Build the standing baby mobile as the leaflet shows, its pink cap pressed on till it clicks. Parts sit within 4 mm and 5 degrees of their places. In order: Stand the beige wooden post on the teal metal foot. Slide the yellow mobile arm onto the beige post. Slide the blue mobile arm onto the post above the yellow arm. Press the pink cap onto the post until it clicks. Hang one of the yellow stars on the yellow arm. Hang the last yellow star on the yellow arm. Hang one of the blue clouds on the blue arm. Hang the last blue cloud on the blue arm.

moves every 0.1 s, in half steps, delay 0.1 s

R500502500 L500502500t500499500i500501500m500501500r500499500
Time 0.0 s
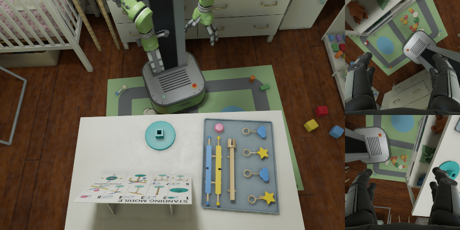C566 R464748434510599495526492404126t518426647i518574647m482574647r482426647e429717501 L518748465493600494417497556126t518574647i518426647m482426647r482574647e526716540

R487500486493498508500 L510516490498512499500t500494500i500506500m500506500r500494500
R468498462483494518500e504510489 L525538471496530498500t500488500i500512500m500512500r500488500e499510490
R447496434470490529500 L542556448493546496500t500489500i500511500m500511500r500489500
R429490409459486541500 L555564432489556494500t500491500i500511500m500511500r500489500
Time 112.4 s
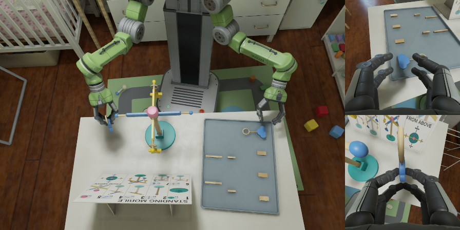C566 R416752361507583444403492476006t519489646i518511646m482507644r482496644e440730461 L591778366478564427404500528042t519529647i518471647m482471647r482529646e547742462

R539510503496524491500
R523512496
R507506499
hold
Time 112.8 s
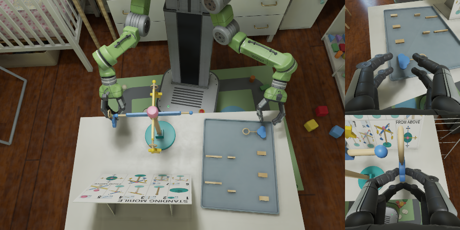C566 R423751363500580440400500500006t519489646i518511646m482507644r482496644e445732468 L591778365478564427404500528042t519529647i518471647m482471647r482529646e547742462

hold
hold
Rt499515493i501478489m500486493r500514492
R502502501i501478489
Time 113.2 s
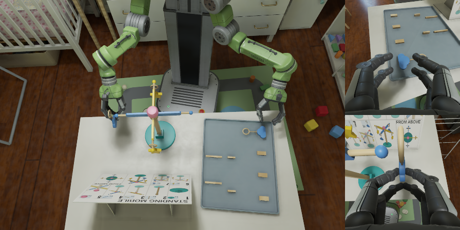C566 R423751363500580440400500500006t519489646i518511646m482507644r482496644e445732468 L591778366478564427404500528042t519529647i518471647m482471647r482529646e547742462

Ri501478489
Ri501478489
hold
hold
R505510498499502497500 L493524492
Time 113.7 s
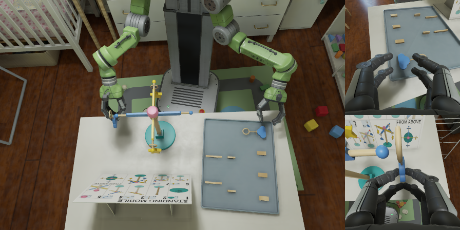C566 R423751363500580440400500500006t518489646i518511646m482507644r482496644e445732468 L591778365478564427404500528042t519529647i518471647m482471647r482529646e547742462

R513518498497504496500 L487544482
R522518498 L489548478
R530510500 L494542483
R531504501 L494538485
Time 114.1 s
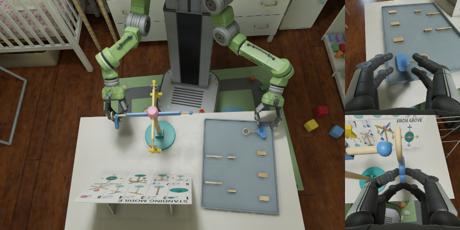C566 R426754362500579439400501501006t518489646i518511646m482507644r482496644e446732470 L589786362478564427404500529042t519529647i518471647m482471647r482529646e547743462

R533502502 L495532488
R529504505 L497518494
R525506505501500498500
R515510501 L499502502
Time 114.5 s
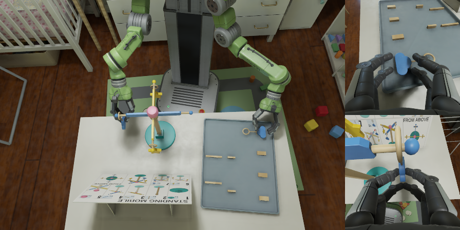C566 R433755362500579439400501501006t518489646i518511646m482507644r482496644e447733471 L588792359478564427404500529042t519529647i518471647m482471647r482529646e548744460

R506516501
L499500502500502500500
hold
hold
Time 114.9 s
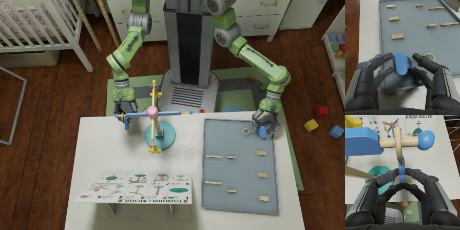C566 R435757362501580440400502501006t518489646i518511646m482507644r482496644e447733472 L588792359478564427404500529042t519529647i518471647m482471647r482529646e549744460

L501502503
Lt500512500i500490500m500509500r500491500
Lt500521500i500486501m500512498r500489498
R499502502 Li500486501m500512498r500488498
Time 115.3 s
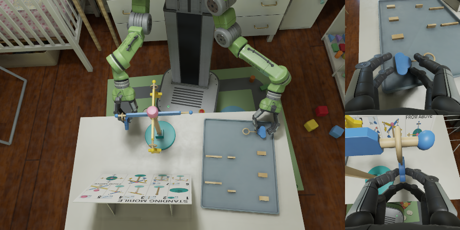C566 R435757362501580439400502501006t518489646i518511646m482507644r482496644e447733472 L588792359477564427404500529053t519536647i518466647m482475647r482525646e549744460

Li500487500m500512498r500489498
Li500492499m500511497r500490498
Lm500512497r500489498
Lr500489497
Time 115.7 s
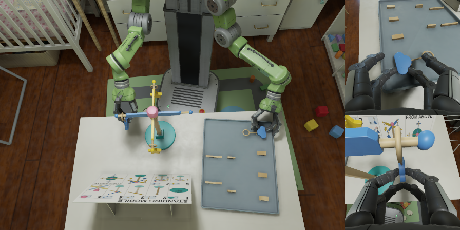C566 R435757362501580439400502501006t518489646i518511646m482507644r482496644e447733472 L588792359477564427404500529081t519549647i518452647m482482646r482519646e549744460

hold
Lm500510496
hold
hold
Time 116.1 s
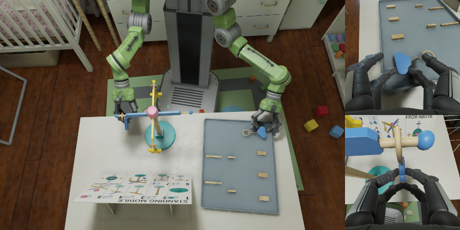C566 R435757362501580439400502501006t518489646i518511646m482507644r482496644e447733472 L588792359477564427404500529082t519549647i518451647m482482646r482519646e549744460

Rt500507497i500489496m500493497r500507497 L499474502
Rt500501500i500499500m500499500r500501500 L498446499
Rt500499500i500501500m500501500r500499500 L492424489496504503500
Rt500499500i500501500m500501500r500499500 L481414476493510505500
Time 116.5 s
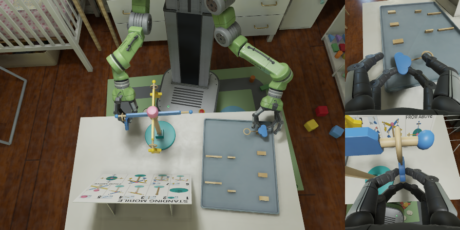C566 R435757362501580439400502501009t518488647i518512647m482508645r482495645e447733472 L588784359477564427404500529082t519549647i518451647m482482646r482519646e548743460

Rt500498499i500501499m500502499r500498499 L464420453491518509500
Rt500498499i500502499m500503499r500498499 L449432431490524510500
R499500502t500492500i500508500m500510501r500489501 L440438426489526512500
R500496504t500487500i500513500m500516502r500482502 L433438431491526513500
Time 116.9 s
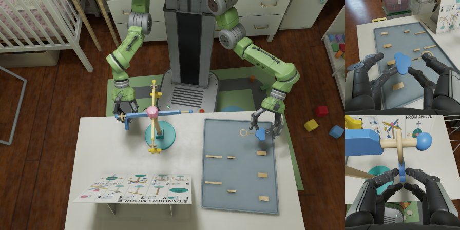C566 R435757362501580439400502501014t518485646i518514646m482511644r482492644e447733472 L579767347464558427409497542082t519550647i518451647m482482646r482519646e553741454

R499480518t500486500i500515500m500518502r500480502 L427436437491526513500
R500462534497500501500r500485501 L423434444490526510500
R501448539494492503500m500507501 L419432453490528510500
R501438535488482509500 L416432458492528510500
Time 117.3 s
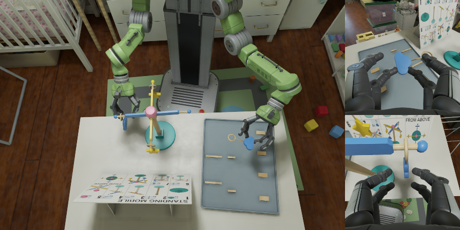C566 R435751366500579438400501501044t518470646i518530647m482529646r482472646e448732474 L562753334445549432420493559082t519550647i518451647m482482646r482519646e558737444

R507430520477468517500 L415434464492528510500
R512426507469454524500m500501500 L413434468492528510500
R516416491465446526500 L409434475493528508500
R521406478462446527500 L408434481493528508500
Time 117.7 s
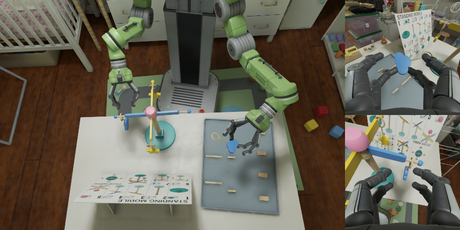C566 R437735369509567426404485475045t518469646i518531646m482530646r482469646e449732480 L543739326429542443434491575082t519550647i518451647m482482646r482519646e559732433

R526402469463446525500e485498453 L407434490493530508500
R530402462463446525500e479494438 L406432496493530508500
R533408457460446526500e475488429 L405432503494530506500
R536414451460446526500e472482423 L407432508493530505500
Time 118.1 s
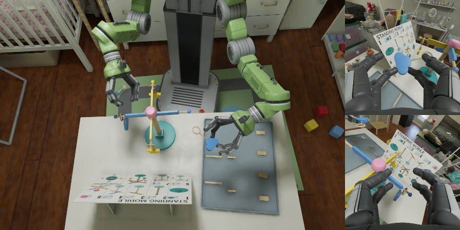C566 R444713361529549418426456448045t518469646i518531646m482531646r482469646e446731472 L522724325416536458453492588082t519550647i518451647m482482646r482519646e557727423

R541424447462446527500e471478416 L411436513494530503500
R542434443462446527500e471472411 L418442516495526504500
R542450443460444526500 L436454517495522504500
R542464445460444526500 L455468516496516503500
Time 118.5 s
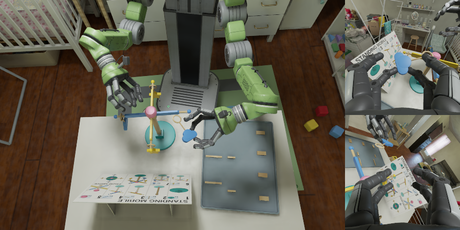C566 R453696349554534423462428442045t518469646i518531646m482531646r482469646e440727454 L503710328409532475472494596082t519550647i518451647m482482646r482519646e553721415

R538482448462446527500 L476484510
R536496451462446527500 L494494506
R536514456460446526500
R532524458460446526500
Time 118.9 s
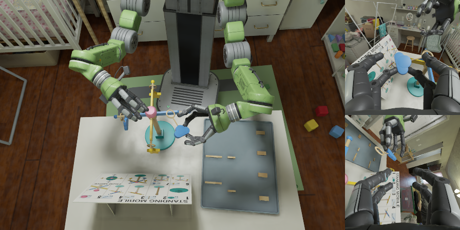C566 R462693338576528441500410457045t518469646i518531646m482531646r482469646e435720437 L499707329407531479477495597082t519550647i518451647m482482646r482519646e551719413

R529528464462446527500 L501502503500502500500
R530528471462446527500
R531526476465452526500
R533520482471462520500
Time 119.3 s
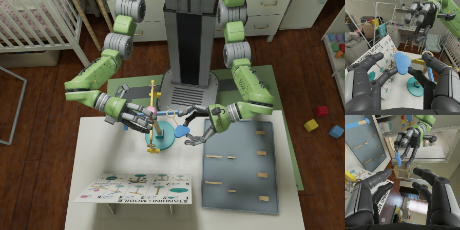C566 R469699330589531467530405490045t518469646i518531646m482531646r482469646e432710422 L499707329407531480477495597082t519550647i518451647m482482646r482519646e551719413

R541518488483478514500
R541518493
R527510497499500502500
hold
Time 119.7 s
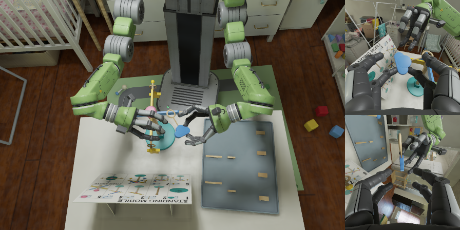C566 R477703327590536477538408504045t518469646i518531646m482531646r482469646e435704415 L499707329407531480477495597082t519550647i518451647m482482646r482519646e551719413

hold
hold
R498502504
R503502504t500502500i500497500m500497500r500502500 Le500490500
